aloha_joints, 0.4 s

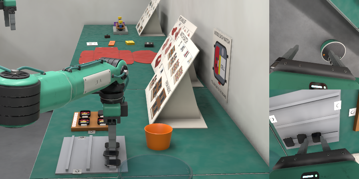R joints 80 77 -85 113 86 -86 -119, 493 -429 36, 1 0 -100, 42 91 0, 44. L joints 7 100 10 107 105 -103 19, 429 544 242, 0 0 -100, 0 -100 0, 110. Torso joints 528. Base. Camera 20 -1450 537, 45 84 -30, 88 -47 0
[0.120, 1.742, 0.178, 1.871, 1.829, -1.800, 0.335, 1.00, 1.400, 1.336, -1.492, 1.975, 1.496, -1.498, -2.069, 0.40, 0.528, 0.000, 0.000, 0.000]

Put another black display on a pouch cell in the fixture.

[0.120, 1.742, 0.178, 1.871, 1.829, -1.800, 0.335, 1.00, 1.397, 1.329, -1.492, 1.975, 1.494, -1.497, -2.061, 0.40, 0.528, 0.000, 0.000, 0.000]
